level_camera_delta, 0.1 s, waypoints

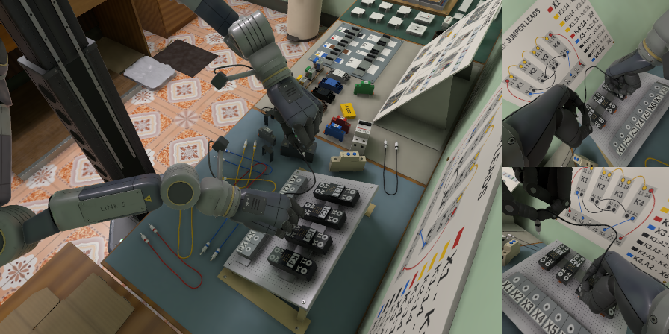R 52 617 323, 46 88 11, 86 -41 -31, 0, tips 17 41 107, 19 51 109, 7 45 62, -10 43 56, -22 42 51. L 74 532 437, 21 96 -20, -51 28 81, 0, tips 18 -39 106, 19 -50 108, 7 -45 63, -10 -43 56, -22 -42 51. Base. Camera 734, -4 80 59, 100 5 0

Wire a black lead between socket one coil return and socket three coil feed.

R500498500500500499501t503516489i504484487m500499500r500500500l501499501 L499499501499501500501t501490494i502509494m500500500r500500500l500500500 B500500500
